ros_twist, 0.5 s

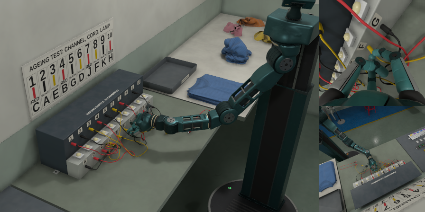R 440 -562 837, 12 -75 -65, -10 64 -76, 15, tips 0 29 106, 9 5 150, -7 4 150. Base. Camera 1710 464 2009, -70 -47 -53, -57 82 3

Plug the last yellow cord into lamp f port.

twist: {linear: {x: -0.003, y: 0.020, z: 0.000}, angular: {x: 0.00, y: 0.00, z: 0.00}}
gripper: {position: 0.000}
thumb: {thumb_x: 0.000, thumb_y: 0.000, thumb_z: -0.003}
index: {index_x: 0.000, index_y: 0.000, index_z: 0.000}
middle: {middle_x: 0.000, middle_y: 0.000, middle_z: 0.000}
cmd_vel: {linear: {x: 0.000, y: 0.000}, angular: {z: 0.000}}
